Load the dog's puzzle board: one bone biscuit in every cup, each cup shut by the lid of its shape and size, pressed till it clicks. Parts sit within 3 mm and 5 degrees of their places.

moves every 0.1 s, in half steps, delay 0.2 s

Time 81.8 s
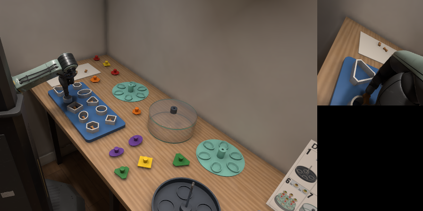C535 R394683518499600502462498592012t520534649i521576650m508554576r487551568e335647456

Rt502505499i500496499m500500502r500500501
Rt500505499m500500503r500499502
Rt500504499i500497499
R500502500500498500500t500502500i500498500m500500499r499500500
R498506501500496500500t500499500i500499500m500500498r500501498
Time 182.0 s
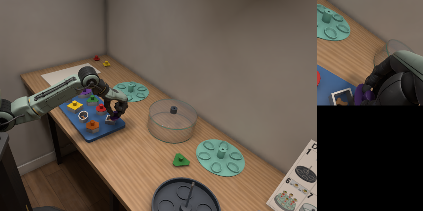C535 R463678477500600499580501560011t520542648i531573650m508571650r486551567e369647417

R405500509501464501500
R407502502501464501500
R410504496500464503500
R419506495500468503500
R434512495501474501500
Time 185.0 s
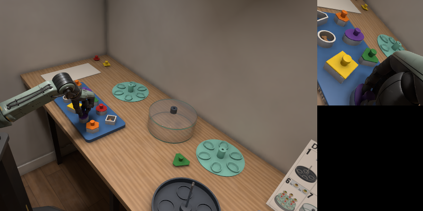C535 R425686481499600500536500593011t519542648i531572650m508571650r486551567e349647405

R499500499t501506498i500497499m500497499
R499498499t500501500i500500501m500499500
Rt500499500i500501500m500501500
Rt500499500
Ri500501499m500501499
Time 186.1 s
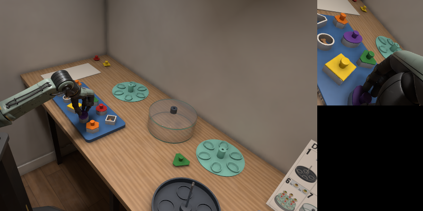C535 R425682481500600500536500593027t519534649i530581650m508580649r486550571e349647405

R589482460499520501500r500499506
R597496456497522500500i500499500m500499500r500499504
R597500456499522499500
R595500457499522499500r500500501
R596500458499522499500
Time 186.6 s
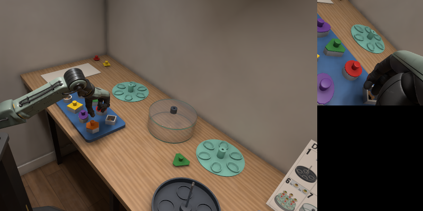C535 R447676471499600500552500585034t519530648i530583650m508583650r486549579e359648412

R598500457499522499500
R597500456499522499500
R597500456499522499500
R595500457500522497500
R596500458500522497500
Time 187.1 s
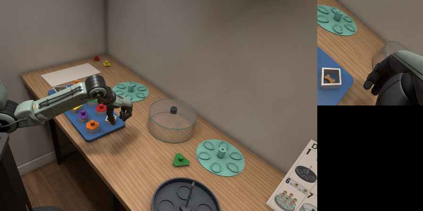C535 R473676459499600500568501573034t519530648i530583650m508583650r486549580e376646416

R596500458499522499500
R597500455499522499500
R597500456500522497500
R595500457500522497500
R596500458499522499500
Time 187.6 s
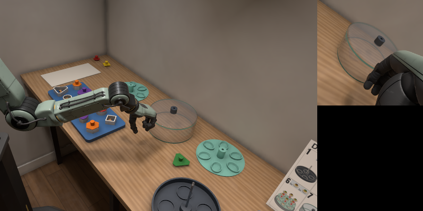C535 R500676447499600500582501557034t519530648i530583650m508583650r486549580e394641416

R596502458499522499500
R596504458497522497500
R594510458499522496500
R587520463500522497500
R575532468500520497500
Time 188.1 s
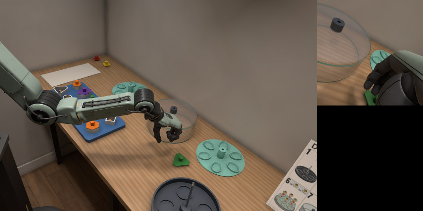C535 R527676435499600500592501539034t519530648i530583650m508583650r486549580e414632415

R561542474497518497500
R540548483497514497500
R520542495500508497500
R504532501
hold
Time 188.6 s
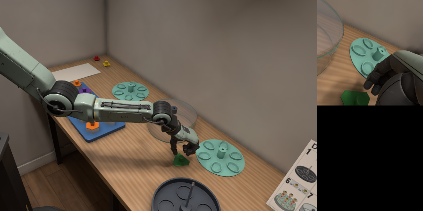C535 R543686427499600500597501524034t519530648i530583650m508583650r486549580e430620413

hold
hold
hold
R501514501t500502500i500498500m500497500
R501528501t500504500i500495500m500495500
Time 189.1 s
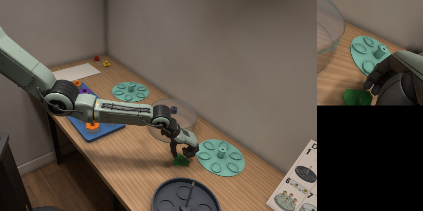C535 R544689427500600500597500523034t519530648i530583650m508583650r486549580e430619414

R501528501
R500522500t500504500i500495500m500495500
R500514500t500504500i500495500m500495500
Ri500495500m500495500
Rt500504500i500495500m500495500
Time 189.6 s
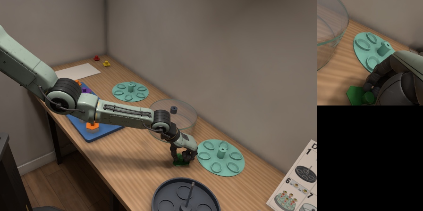C535 R544695428500600500597500523023t519535648i530577650m508577650r486549580e432617414

Rt500504500i500495500m500495500
Rt500504500i500499500m501500500
Rt500501500i500499500m500499500
R497502500t501505499i500497499m500497499r500500499
Rt501510497i499494498m499493497r500500496
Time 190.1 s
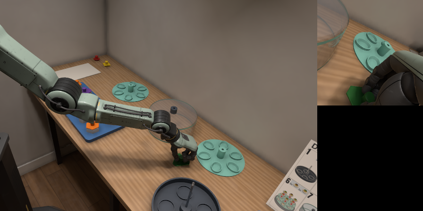C535 R544695428500600500597500523015t519538649i531573650m508572650r486549580e432617414

Rt501513496i499492498m500493497
Ri499493498r500500496
Rt501513496i499492498m500493497r500500497
Rr500500497
Rr500501497
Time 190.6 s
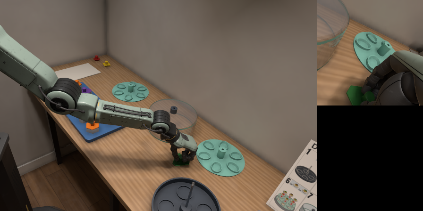C535 R544695428500600500597500523012t520540648i531571650m508570650r486549575e432617414

hold
R500498500r500501497
R497480500
R493460504500498500500r500501497
R479452513500494500500
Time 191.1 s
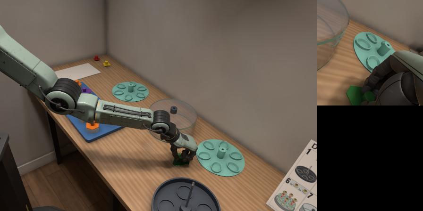C535 R544695428500600500597500523011t519540648i531570650m508570650r486550571e432617414

R460454519500490500500
R449456525500490500500r500501499
R438460531499488501500
R426466536499486501500
R416472543501486501500
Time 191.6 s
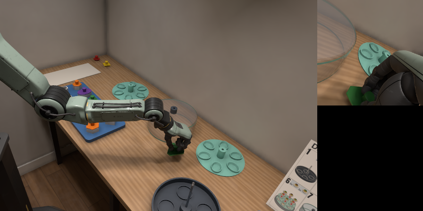C535 R535682432501600500595499530011t519540648i531570650m508570650r486551568e422626415

R408474549501486501500
R403478550500484503500
R403482550500484503500
R403486550500484503500
R403488553501484501500
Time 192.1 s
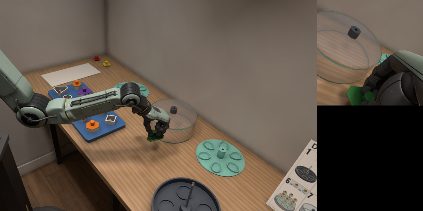C535 R510675445501600500590499543011t519540648i531570650m508570650r486552568e404637417

R405490554501482501500
R405492554500482503500
R405496554500484503500
R405498557500484503500
R405500557501484501500
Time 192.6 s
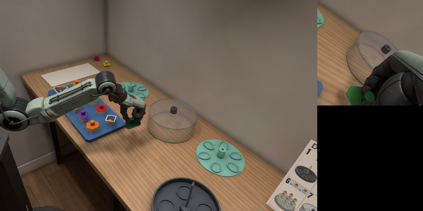C535 R484672459501600499583500556011t519540648i531570650m508570650r486552568e385644418

R406500559501484501500
R408500560501484501500
R408500563501484501500
R408502563500484503500
R408502563500484503500
